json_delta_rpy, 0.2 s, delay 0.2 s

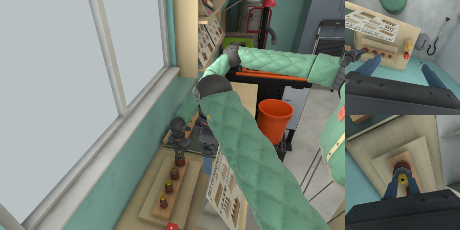R 823 -60 149, 0 0 -100, -97 22 0, 26. L 619 319 583, 0 0 -100, 0 100 0, 110. Base. Camera 581 770 1058, 25 -77 -59, -96 -26 -6

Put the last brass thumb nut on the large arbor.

{"right": {"grip": 0.34}}
